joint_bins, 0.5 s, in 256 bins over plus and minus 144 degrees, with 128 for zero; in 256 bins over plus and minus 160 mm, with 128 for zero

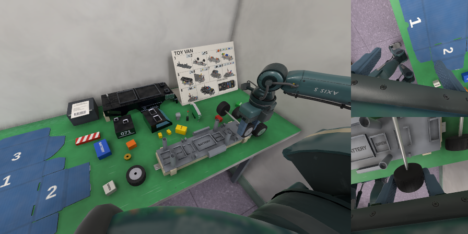R joints 74 96 -80 122 -92 85 27, 315 -425 127, 0 -2 -100, 1 -100 2, 52. L joints 90 93 -79 130 -83 99 -82, 299 377 198, -1 1 -100, 87 -49 -1, 110. Torso joints 383. Base. Head -25 43. Camera 105 -35 516, 67 -31 -68, -42 -91 0

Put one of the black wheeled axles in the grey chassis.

126 128 126 128 126 123 128 116 128 128 128 128 128 128 128 255 128 128 128 128 128 128
